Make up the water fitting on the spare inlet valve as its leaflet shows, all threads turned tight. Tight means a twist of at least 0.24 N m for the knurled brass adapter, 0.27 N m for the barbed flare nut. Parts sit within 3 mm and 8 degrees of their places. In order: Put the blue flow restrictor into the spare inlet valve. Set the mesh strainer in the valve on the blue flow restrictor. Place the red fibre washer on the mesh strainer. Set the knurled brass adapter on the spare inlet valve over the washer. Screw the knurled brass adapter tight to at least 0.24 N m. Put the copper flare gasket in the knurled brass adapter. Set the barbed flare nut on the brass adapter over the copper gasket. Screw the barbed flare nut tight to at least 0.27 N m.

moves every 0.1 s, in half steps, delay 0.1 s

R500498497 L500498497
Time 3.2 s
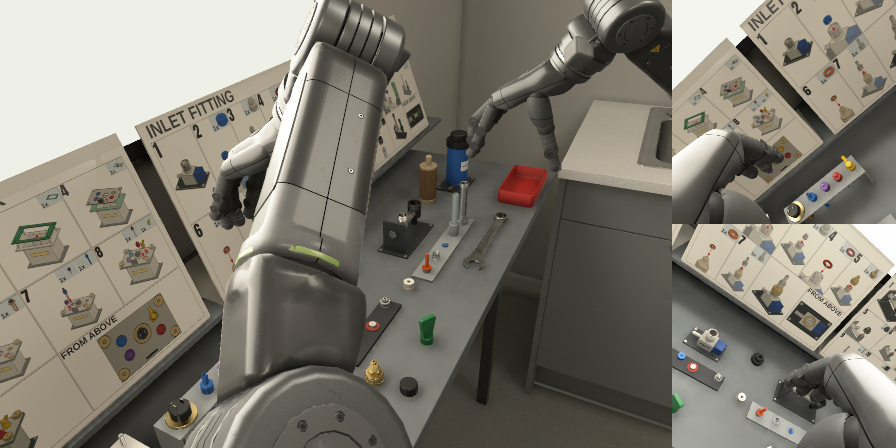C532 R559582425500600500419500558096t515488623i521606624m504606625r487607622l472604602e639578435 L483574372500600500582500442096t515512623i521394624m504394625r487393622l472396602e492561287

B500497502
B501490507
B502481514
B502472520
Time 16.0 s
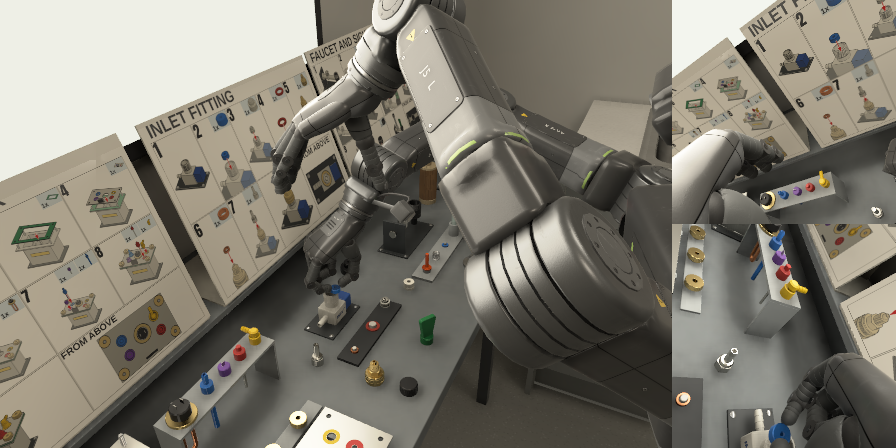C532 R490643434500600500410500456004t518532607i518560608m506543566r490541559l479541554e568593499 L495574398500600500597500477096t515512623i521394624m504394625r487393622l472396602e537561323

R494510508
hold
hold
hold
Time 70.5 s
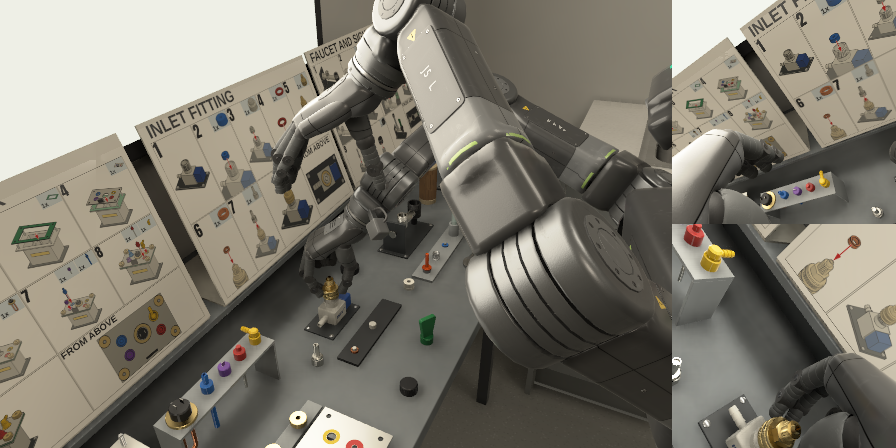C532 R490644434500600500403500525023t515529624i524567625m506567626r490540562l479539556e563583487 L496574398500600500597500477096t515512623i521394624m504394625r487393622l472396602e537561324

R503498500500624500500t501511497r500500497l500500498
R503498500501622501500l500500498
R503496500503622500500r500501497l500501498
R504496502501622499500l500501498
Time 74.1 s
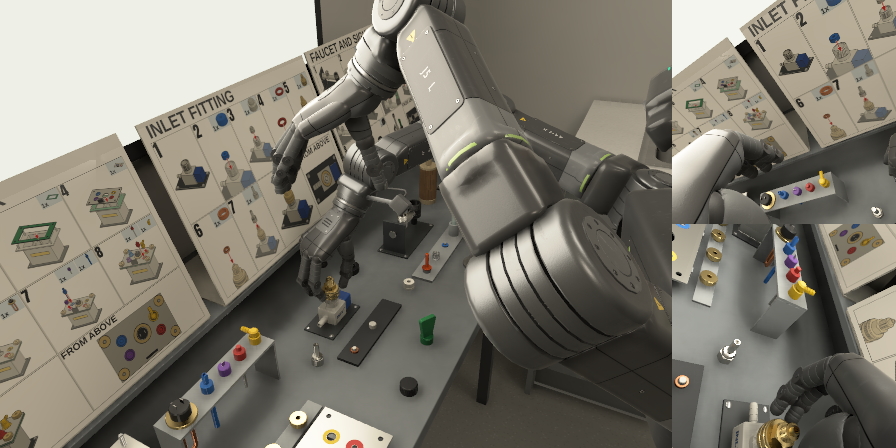C532 R490644435500600500417500444033t515523625i524571625m506571626r490540566l479539560e569595500 L496574398500600500597500477096t515512623i521394624m504394625r487393622l472396602e537562324

hold
Rt500505500i500496500m500495500
R501500499500502500500t500506500i500495500m500494500
R501500499500504500500i500495500m500494500
R503500500500508500500t499500500i500495500m500500499
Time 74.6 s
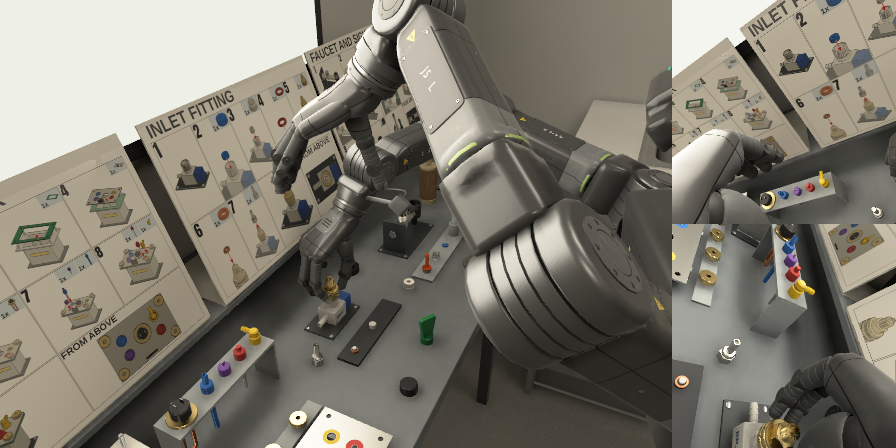C532 R489644435500600500417500445025t515526625i524566625m506567626r490540566l479539560e569595500 L496574398500600500597500477096t515512623i521394624m504394625r487393622l472396602e537562324

R503500500500520500500t500502499i500499500m500498499
R503500500500536500500t501509498i499497499m500495498r500500499l500500499
R501498499501560499500t501515496i498494498m500491497r500500497l501500497
R503498500501580499500t502513497
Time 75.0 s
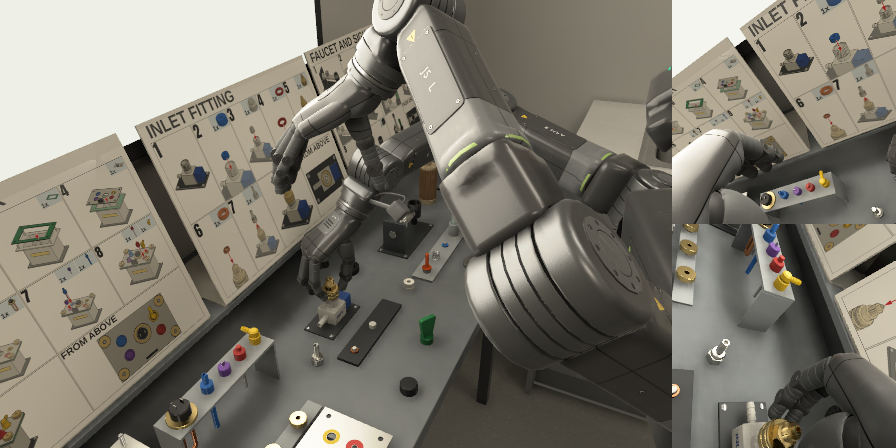C532 R490644434500600500406500466023t515528624i524565625m506567626r490540565l479539558e569592499 L496574398500600500597500477096t515512623i521394624m504394625r487393622l472396602e537562324

R503498500501596501500r500500497l501501497e477462458
R503498500501608501500t501512497r500500497l501500497
R503498500500618500500t501514496i499492498m500491497l500500498
R503498500500622500500t501516496i499491498m500490497r500500497l500500498
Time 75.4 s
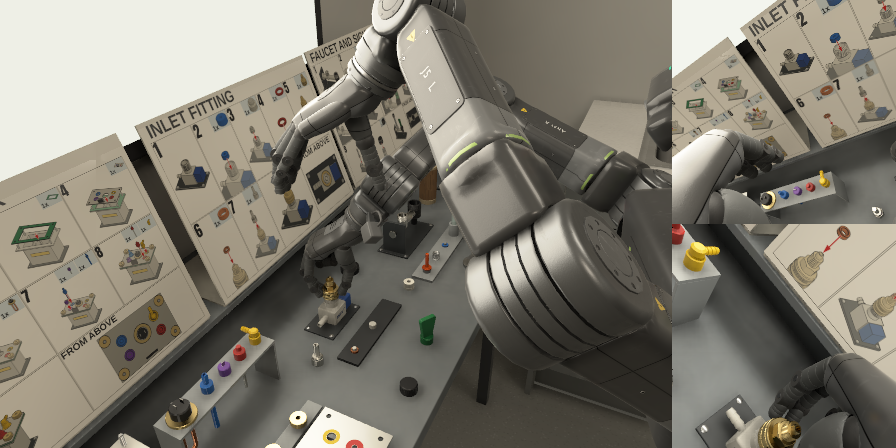C532 R489644434500600500406500535023t516528624i524566625m506567625r490540561l479539555e562584488 L496574398500600500597500477096t515512623i521394624m504394625r487393622l472396602e537561324

R503498500500624500500t501517495i498491497m500489496l500500498
R503496500501622499500r500501497l500501498
R503498500501620499500l500501498
R506498500503620500500e459516398
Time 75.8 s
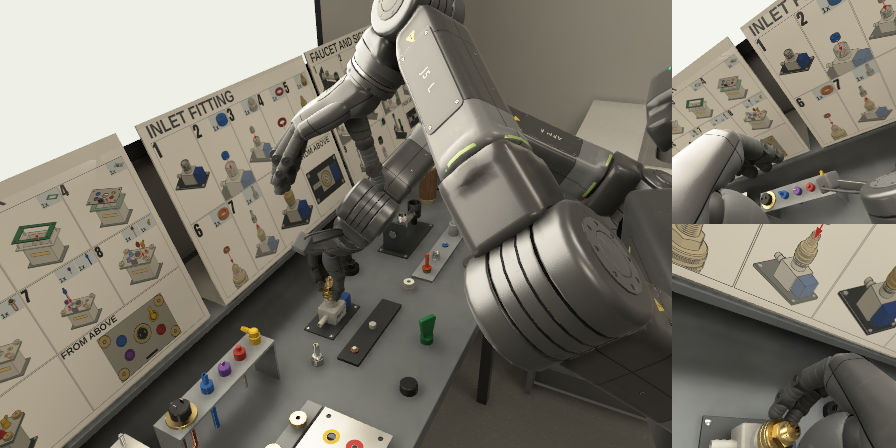C532 R489644434500600500464501593023t516528624i524565625m506566625r490541558l478540552e552584468 L495574398500600500597500477096t515512623i521394624m504394625r487393622l472396602e537561324

R506496500501620501500r500501499l500501499e465518399
R506496500500618500500
R506496500500600500500e480522415
R506496500500558500500m499490497r500501499l500501499
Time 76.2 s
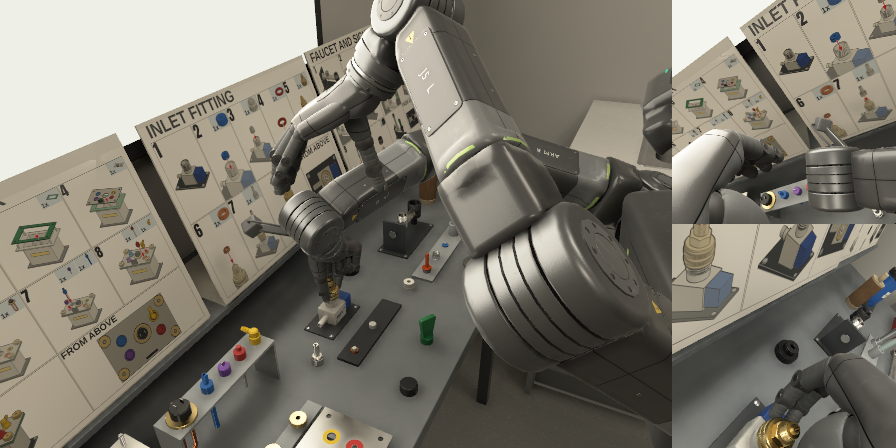C532 R489644435500600500541500591023t517528624i524566625m506566625r490541557l478541551e546588450 L495574398500600500597500477096t515512623i521394624m504394625r487393622l472396602e537562324

R507496499500520500500
R507496499
hold
R503498500500500500500t497517495i499491498m500492497r499501499
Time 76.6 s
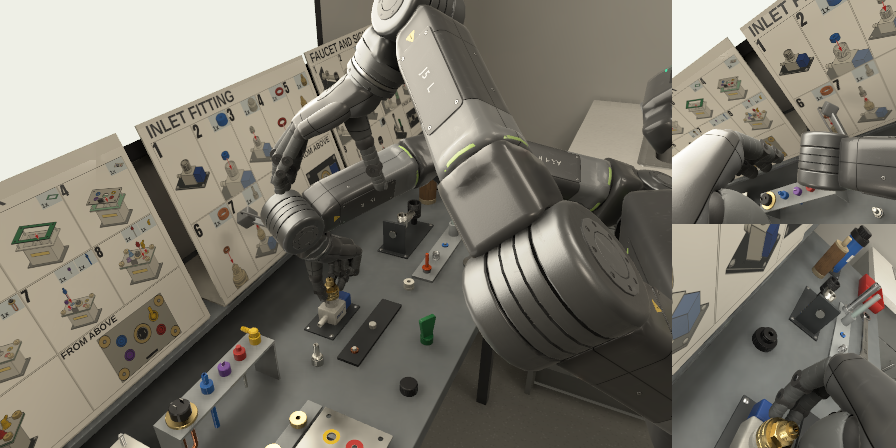C532 R489644435500600500549500587023t518528624i524566625m505565626r490542556l478542551e546588447 L495574398500600500597500477096t515512623i521394624m504394625r487393622l472396602e537562324

hold
hold
hold
R503498500500500500500
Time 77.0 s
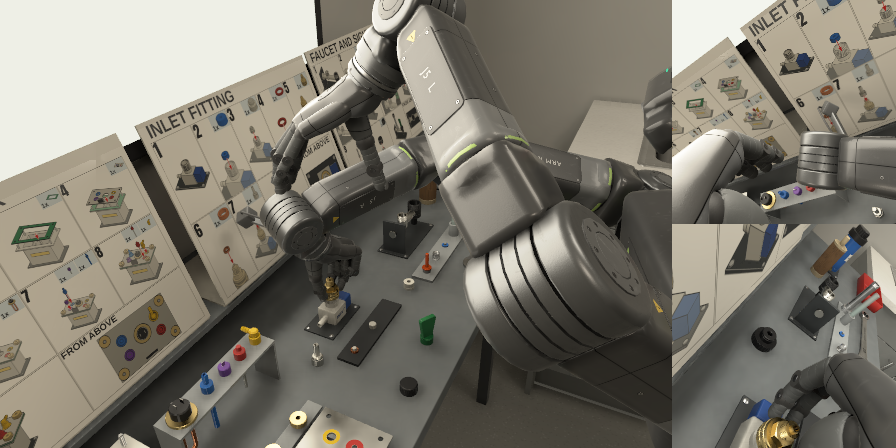C532 R489644435500600501550499587022t517528624i524566625m505566626r489543556l478542550e546589447 L496574398500600500597500477096t515512623i521394624m504394625r487393622l472396602e537562324

hold
hold
hold
hold
R506498500497472500500t498509498i499495499m500495499e504494527
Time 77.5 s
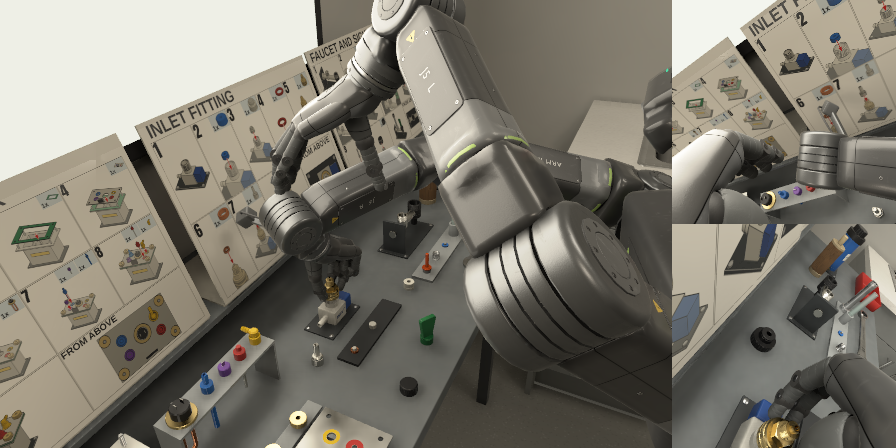C532 R489644435500600501551499586022t517528624i524565625m505566626r489543556l478542550e546589446 L495574398500600500597500477096t515512623i521394624m504394625r487393622l472396602e537562324

R506496500497446500500t500501500i500499500m500499500e509486547
R506496500497414500500t500499500i500501500m500501500
R504498499500394500500t499499500i500501500m500502500
R503496500500380500500t499498500i500502500m500502500
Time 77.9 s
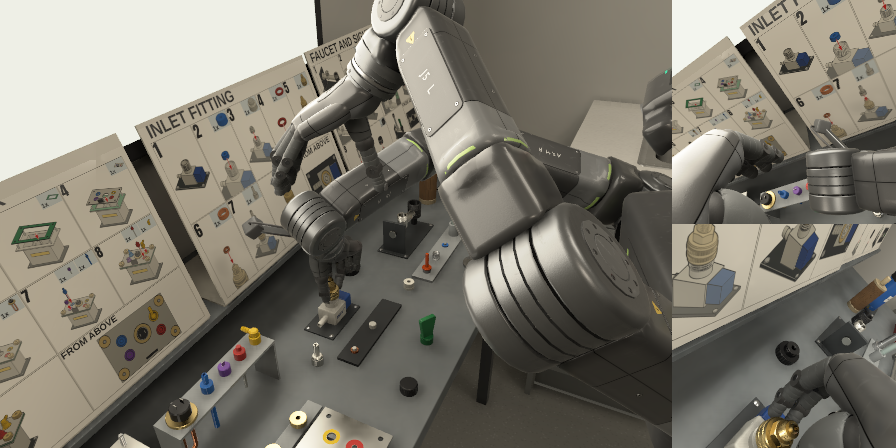C532 R489644434500600501503499600026t517526625i525568626m505567626r489543556l478542550e549584458 L496574398500600500597500477096t515512623i521394624m504394625r487393622l472396602e537562324

R503498500499378499500t499498500i500502500m500503500e538482599
R501498501497380500500t500497499i500503499m500503499
R501498501497380500500t500498500
R503498500499382501500t499499500r500499502l500499501
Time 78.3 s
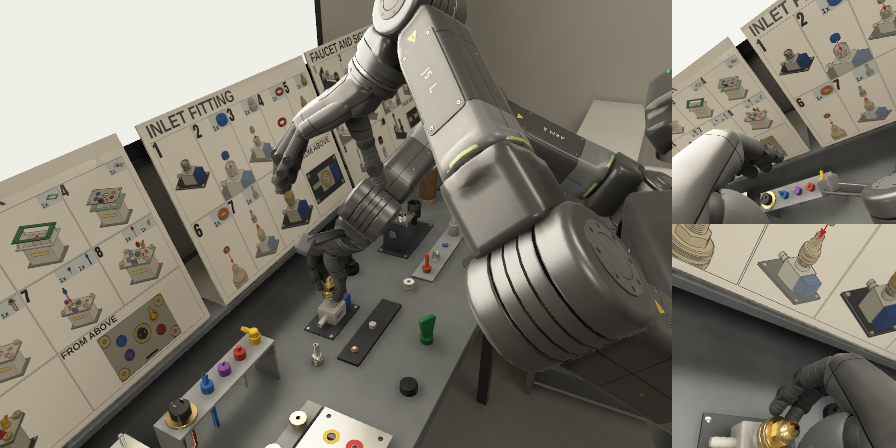C532 R489644434501600500428501570032t517523624i525571625m505571625r489543556l478542550e558581477 L496574398500600500597500477096t515512623i521394624m504394625r487393622l472396602e537562324

R503496500500380500500i499500500r500498506l501498505
R503498500500384500500t499500500m501500500r500499504l501499504
R503498500499386501500t499500500r501497504l501499505
R503498500497394500500r501498504l501499504
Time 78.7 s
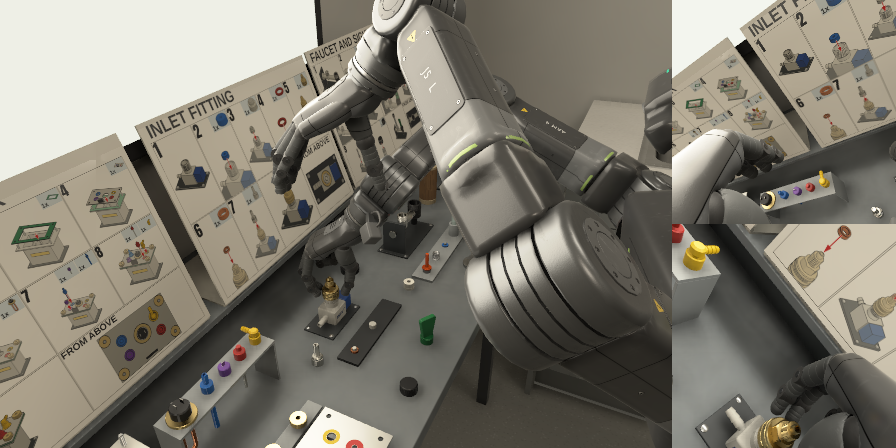C532 R490644434501600501400501497033t516523624i524571625m506571625r490541561l478540555e566588494 L496574398500600500597500477096t515512623i521394624m504394625r487393622l472396602e537562324

R501498501497402500500l500499504
R500498500499418501500r500500502l500499502e504542521
R500498500499450501500r500501501l500500501
Rr500501501
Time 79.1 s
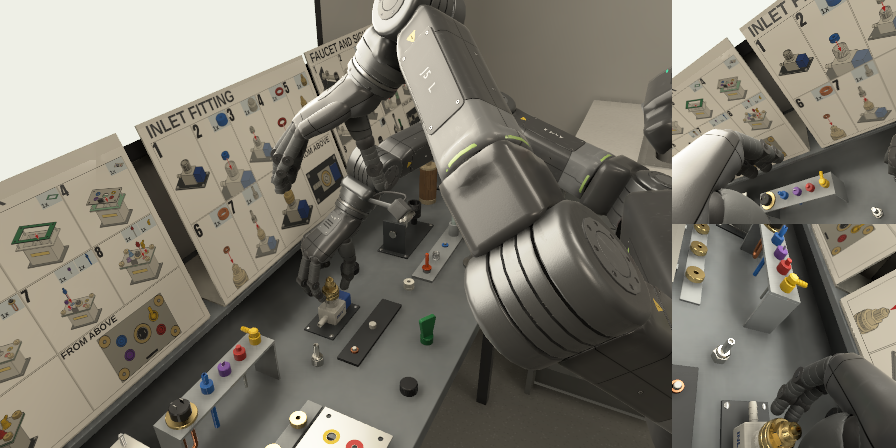C532 R490644435500600500416500445033t515523624i524571625m506571625r491539564l478539559e568596500 L495574398500600500597500477096t515512623i521394624m504394625r487393622l472396602e537562324

R501496499500496500500r500501501
Rr499500501
hold
Rt500501500m500499500r500500501
R501500499t500505500i500496500m500495500
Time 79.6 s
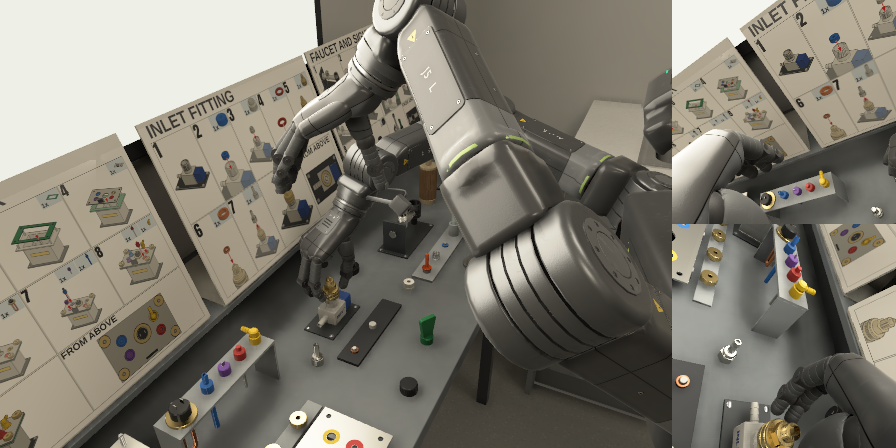C532 R490644435500600500417500444033t515523624i524571625m506571625r490540566l479539559e568596500 L496574398500600500597500477096t515512623i521394624m504394625r487393622l472396602e537562324

R501500499500502500500
R501500499500504500500t500505500i500496500m500495500
R501500499500506500500t499500500i500496500m500500499
R501500499500516500500i500496500m500500499
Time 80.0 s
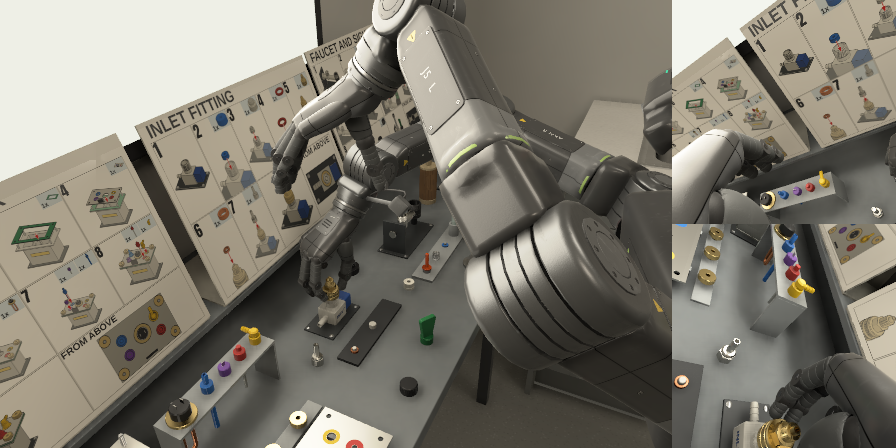C532 R489644435500600500416500446026t515526625i524566625m507567626r490540566l479539559e568596500 L496574398500600500597500477096t515512623i521394624m504394625r487393622l472396602e537562324

R503498500500530500500t500504499i499500500m500498499
R503498500500552500500t501511497i499498499m500494499r500500498l500500499
R503498500503574500500t502515496i499496498m499492498r500500497l501500497
R501498499503590500500t502513497r500500497
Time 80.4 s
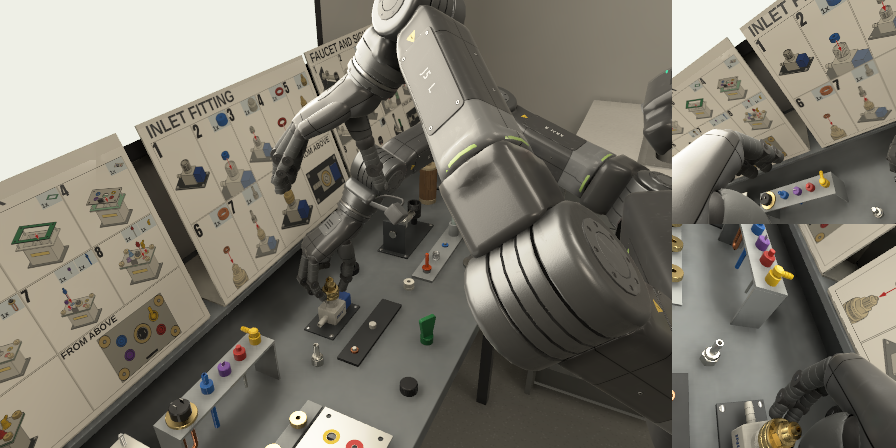C532 R490644435500600500403500475024t515528624i524566625m506568625r490540564l479539558e568591498 L496574398500600500597500477096t515512623i521394624m504394625r487393622l472396602e537562324

R501498499500606500500i499494499r500500497l501501497
R501498499499616501500m500492498r500500497
R501496499500622500500t500511497r500500497l500500498
R503498500501622501500r500500497l500500498
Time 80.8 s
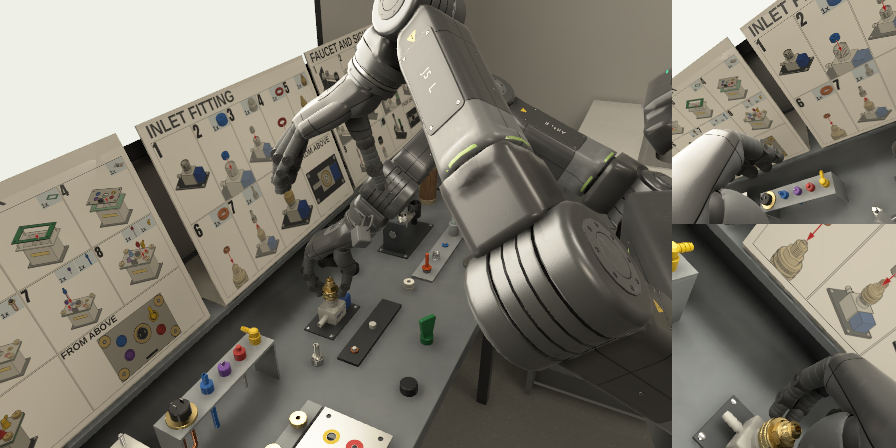C532 R489644434500600500413500548023t516528624i524566625m506567626r490540561l479540555e561583484 L496574398500600500597500477096t515512623i521394624m504394625r487393622l472396602e537562324

R503498500501624501500t500513496i499494498l500500498
R503498500500624500500m500492497r500501497l500501498
R504498502501622499500l500501498
R506496500501620499500t500513497e462520399
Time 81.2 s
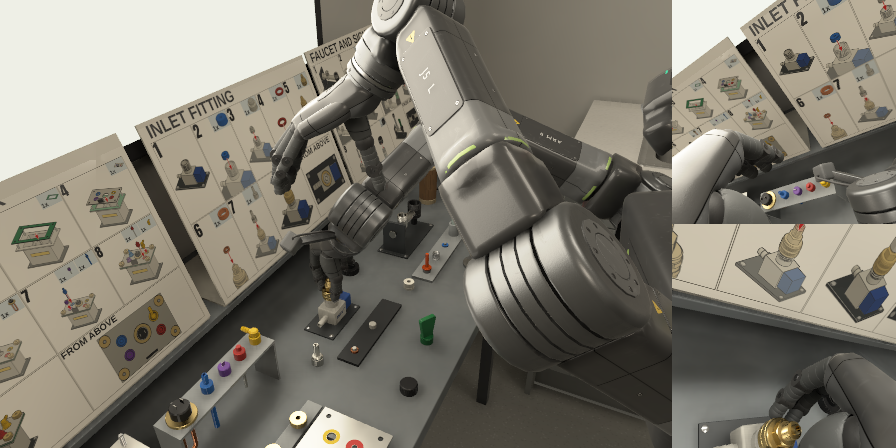C532 R489644434500600500478500598023t515528624i524566625m506567625r491541557l479541552e551584465 L495574398500600500597500477096t515512623i521394624m504394625r487393622l472396602e537562324

R506496500501620499500r499501499l500501499
R506496500500610500500t500516496i499493498m500492497e474528409
R506498500500572500500t500517495i499492498m500491497r499502499
Re498504472
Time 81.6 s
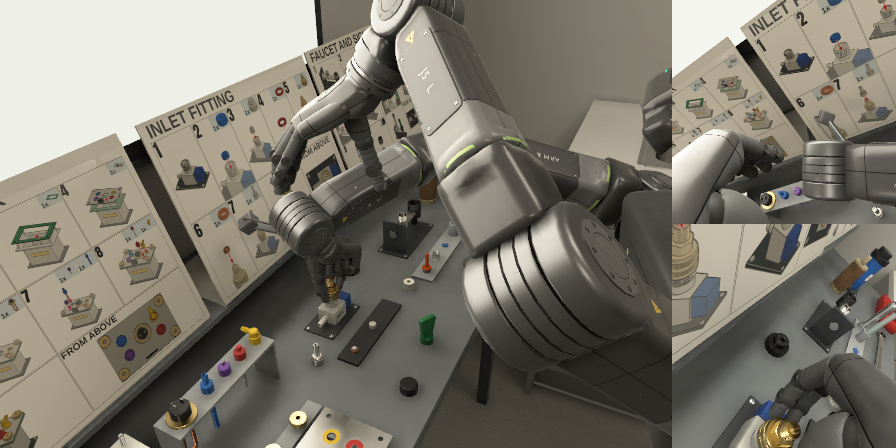C532 R489644435500600501547499588023t516528624i524566625m507567625r490542556l478542551e546589448 L495574398500600500597500477096t515512623i521394624m504394625r487393622l472396602e537562324

R506496500
hold
hold
R503496500500500500500
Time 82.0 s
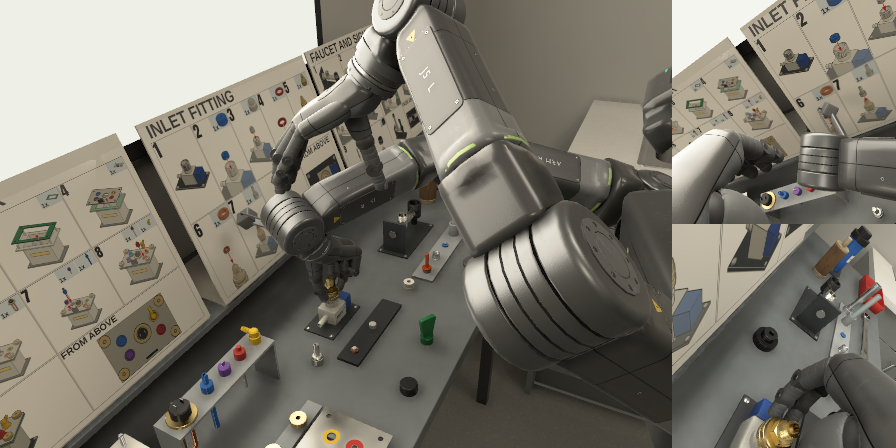C532 R489644434500600501549499587023t516528624i525566625m507567625r490543556l478542551e546589447 L495574398500600500597500477096t515512623i521394624m504394625r487393622l472396602e537562324

hold
hold
hold
R503498500500500500500
hold
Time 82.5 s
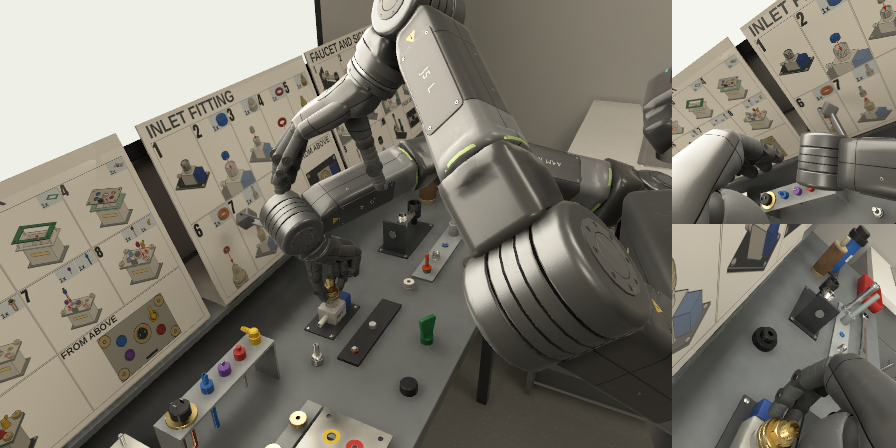C532 R489644434500600501550499587023t516528624i525566625m507567626r490543556l478542551e546589446 L495574398500600500597500477096t515512623i521394624m504394625r487393622l472396602e537562324

hold
hold
R506498500497474500500t500511497i499494498m499493497e506490524
R506496500497448500500t500503499i500498499m500498499e511486550
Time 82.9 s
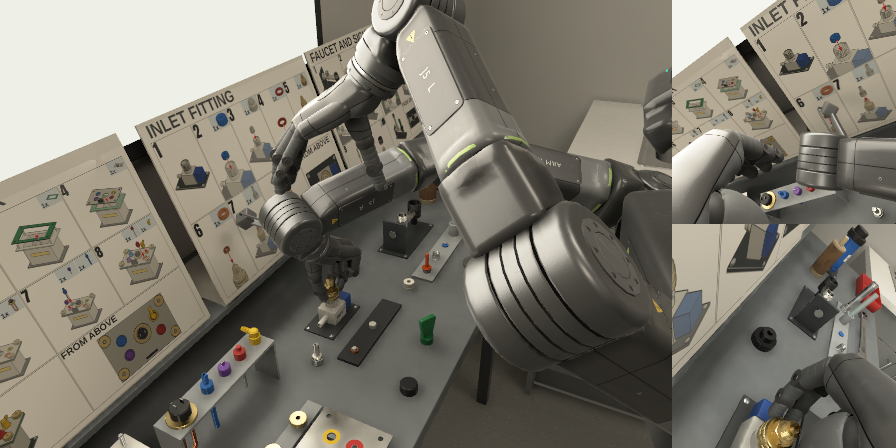C532 R489645434500600501546499589023t516528624i525566625m507567626r490543556l478542551e546589447 L495574398500600500597500477096t515512623i521394624m504394625r487393622l472396602e537562324

R506496500497416500500t500499500i500501500m500501500
R504496502499392501500t498499500i500501500m500502500
R504496502499380501500t499498500i500501500m500502500
R503498500500380500500t499498500i500502500m500503500e537484597
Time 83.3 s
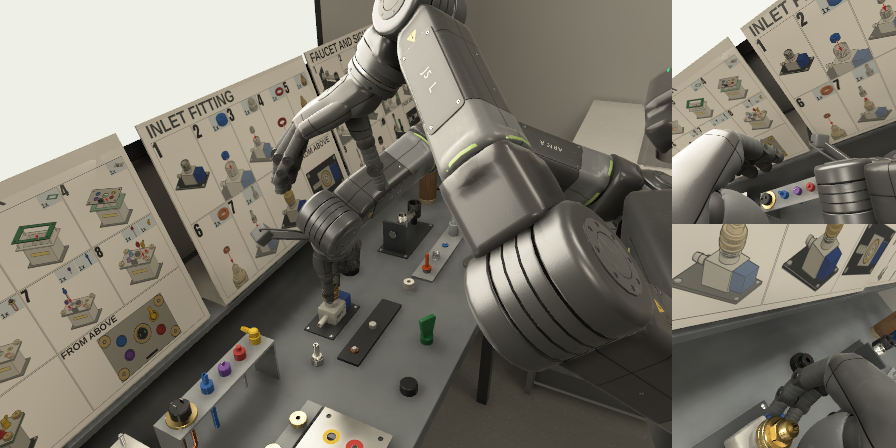C532 R490644434500600500482500598028t516526624i525569625m506569625r490543556l478542551e551582462 L496574398500600500597500477096t515512623i521394624m504394625r487393622l472396602e537562324

R501498501500378500500t500498500i500502500m500503500
R501498501499380499500i500502500
R503496500497380500500t500498500i499500500r500499502l500499501
R503496500499382501500t499499500i499500500r501497503l500500503
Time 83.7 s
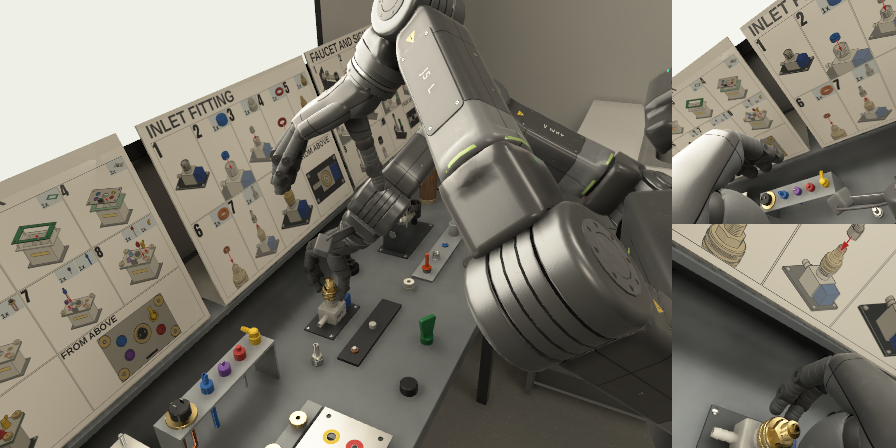C532 R489644434501600500415501553032t516524624i525571625m507572625r490542556l478542551e560582482 L495574398500600500597500477096t515512623i521394624m504394625r487393622l472396602e537562324

R503498500499384501500t499499500m500499500r500498506l500499504
R501498501500388500500r500499504l501497504
R500498500499396501500r500500503l501498505e531538553
R500498500497404500500r500500502
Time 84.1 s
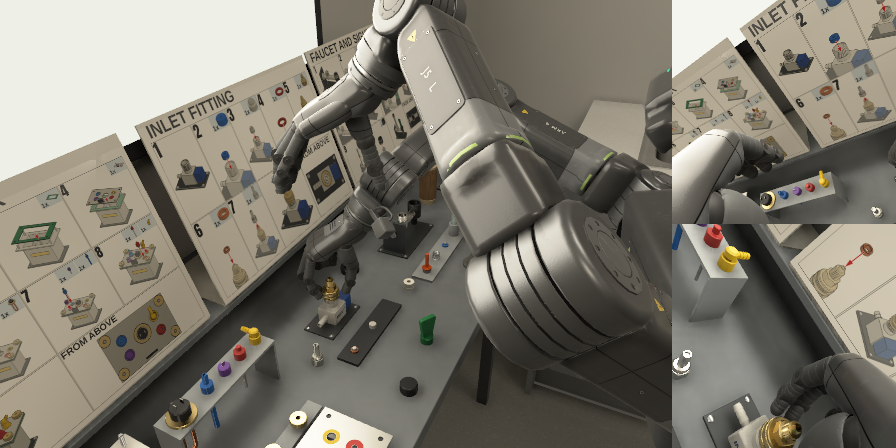C532 R490644434500600501402500479032t515523624i524570625m507571625r490540562l479539557e568590497 L496574398500600500597500477096t515512623i521394624m504394625r487393622l472396602e537562324

R500498500497418500500r500500502
R500498500499448501500r500500502l500500501
Rr500500502l500500501
R501496499500496500500r500500502
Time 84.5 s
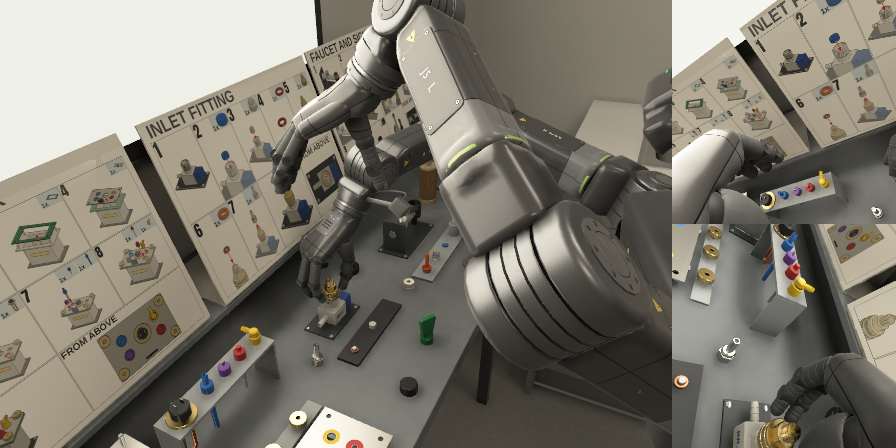C532 R489644435500600500417500444032t515523624i524570625m507571625r490540565l478539559e569596500 L495574398500600500597500477096t515512623i521394624m504394625r487393622l472396602e537562324

hold
hold
Rm500499500
R503500500t500505500i500496500m500495500
R503500500500502500500m500495500
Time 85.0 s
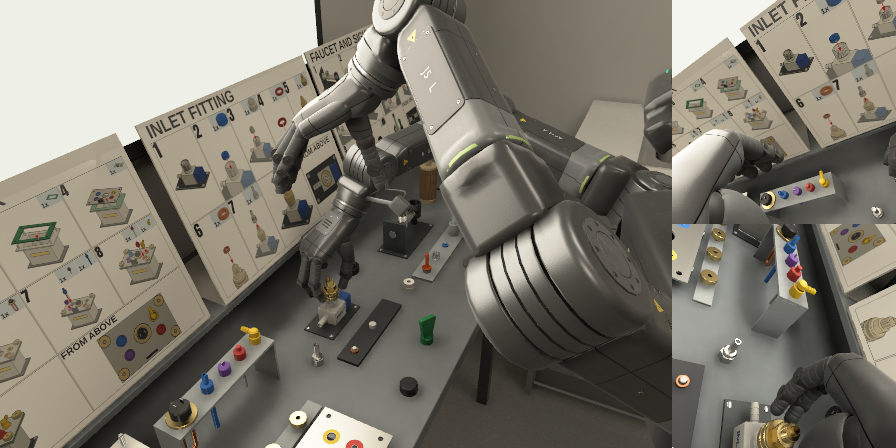C532 R489644435500600500417500444032t515523624i524570625m506570625r490540566l478539559e568596500 L496574398500600500597500477096t515512623i521394624m504394625r487393622l472396602e537562324

R503500500500504500500t500505500i500496500m500495500
R503498497500508500500t500499500i500496500m500500499
R503498497500520500500t500501500i499500500m500498499
R501498499500536500500t501508498i499498499m500495498r500500499l500500499
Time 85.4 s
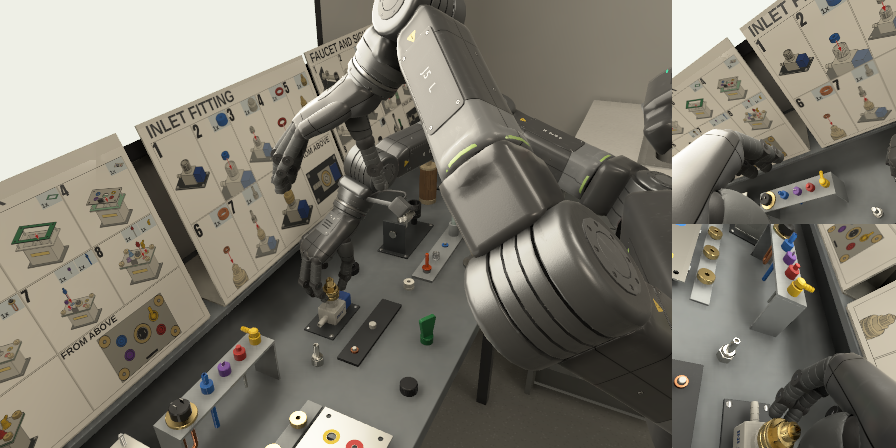C532 R490644434500600500415500447026t515526625i524566625m507568625r490540566l478539559e569595500 L496574398500600500597500477096t515512623i521394624m504394625r487393622l472396602e537562324

R503498500501560499500t501515497i499495499m499492498r500500497l501500497
R503498500503580500500t502516496i499494499m499491498
R501498499501596501500t501511497i499495499m499492498r500500497l501501497e474464455
R501498499500608500500r500500497
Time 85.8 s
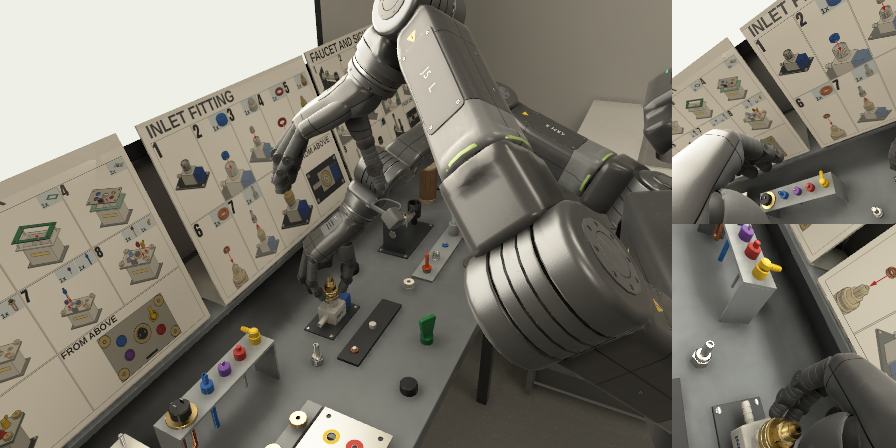C532 R490644434500600501401500488023t515528624i524566626m506568626r490540563l479539557e567588495 L496574398500600500597500477096t515512623i521394624m504394625r487393622l472396602e537562324

R503498500500618500500m500492497r500500497l500500498
R503498500500622500500t500511497i500494498r500500497l500500498
R503498500501622501500t500513496i499493498m500491497r500501497l500500498
R503496500500622500500t500512497i499494498m500492497l500501498
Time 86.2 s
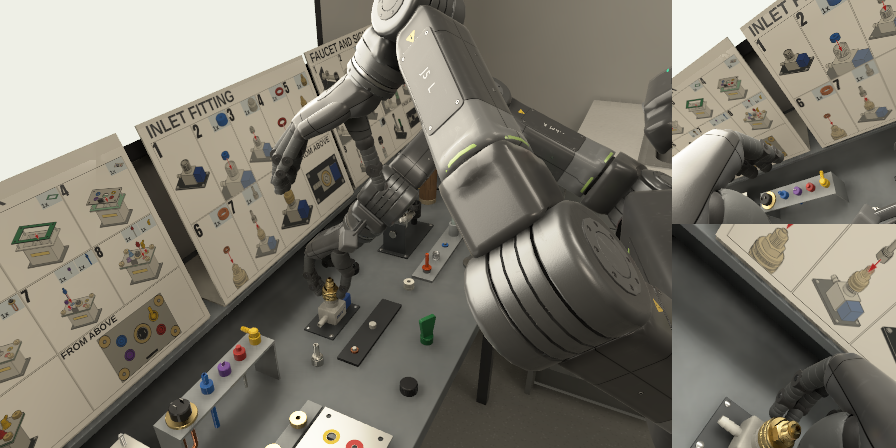C532 R489645434500600500422500563023t516528624i524566625m506567626r490540559l479540554e557583478 L495574398500600500597500477096t515512623i521394624m504394625r487393622l472396602e537562324

R504496502500622500500t500511497i499495499m500493498r500501498l500501498
R504496502501622499500e459516398
R506498500501620499500t499511497r500501499l500501499e465520399
R506498500501618499500t499513496i499494498m499492497l500501499
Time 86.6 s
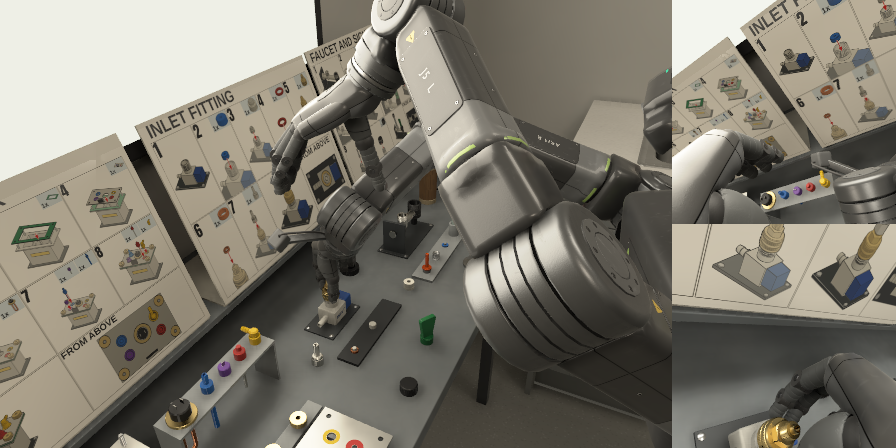C532 R489645434500600500495500600024t516528624i524566625m507567626r490541557l478541552e549586458 L495574398500600500597500477096t515512623i521394624m504394625r487393622l472396602e537562324

R506496500500600500500t500515496i499493498m499491497r499501499e478524416
R506496500500558500500t500516496i499492498r499501499
Rt499516495r500501499
hold
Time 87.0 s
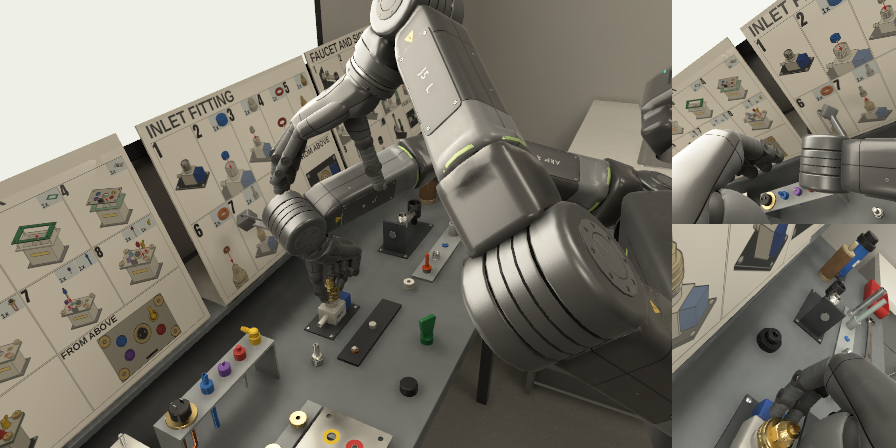C532 R489645434500600500549500587023t516528624i524566625m506567626r490542556l478542551e546589448 L495574398500600500597500477096t515512623i521394624m504394625r487393622l472396602e537562324

Rr500501500
R503498500500500500500
hold
hold
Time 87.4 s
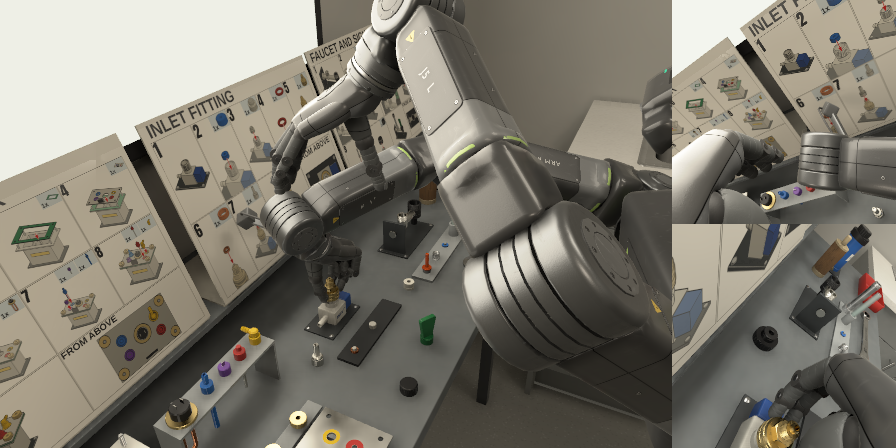C532 R489645434500600501550499587023t516528624i524566625m506567626r490543556l478542551e546589447 L495574398500600500597500477096t515512623i521394624m504394625r487393622l472396602e537562324

hold
R506498500500494500500t499515496
R506496500499474499500t500507498i499497499m500496498e504498524
R506496500497450500500t500499500i500501500m500501500
R506496500497418500500e518476566
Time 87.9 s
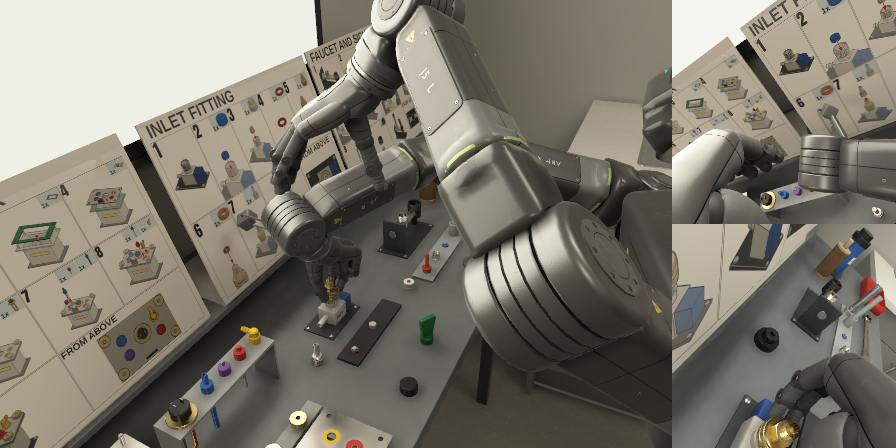C532 R489645434501600501541499591024t517528624i524567625m506567625r490543556l478542551e547588451 L495574398500600500597500477096t515512623i521394624m504394625r487393622l472396602e537562324

R504496502499394501500t499498500i500501500m500502500
R501496501499382501500t499498500i500501500m500503500
R501498501500380500500t499497500i500502500m500503500
R503498500500380500500e543492600
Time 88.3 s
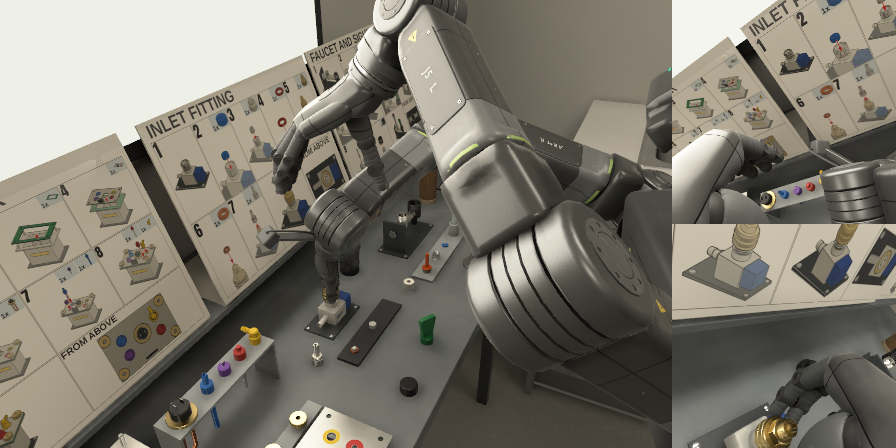C532 R490644434500600500472500596029t516525624i524569626m506570626r490543556l478542551e553582467 L496574398500600500597500477096t515512623i521394624m504394625r487393622l472396602e537562324

R503498500500378500500r500499502l500499501
R503498500500378500500r500497503l501498503
R503498500497382500500r500498506l501498506
R503498500497386500500
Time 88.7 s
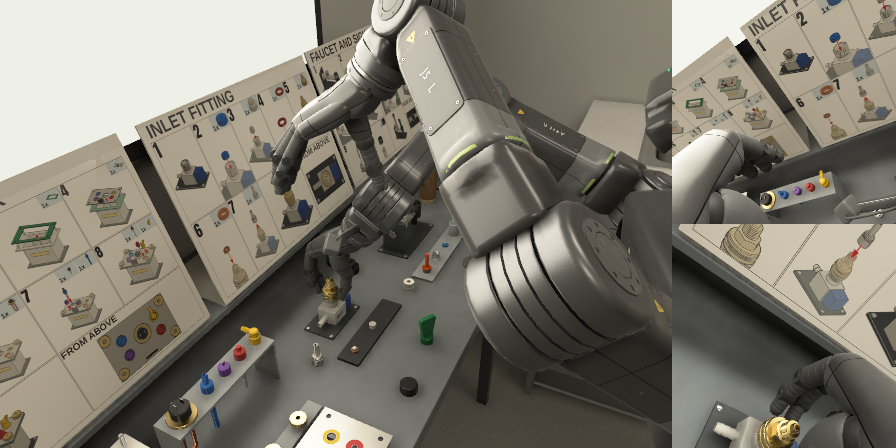C532 R490644434500600501410500544032t515523624i524571626m506571626r490541559l478540553e562584487 L496574398500600500597500477096t515512623i521394624m504394625r487393622l472396602e537562324

R501498501499390501500r500500503
R501498501499396501500r500500502l500500502
R500498500500404500500r500500502
R500498500500418500500r500500502l500500502
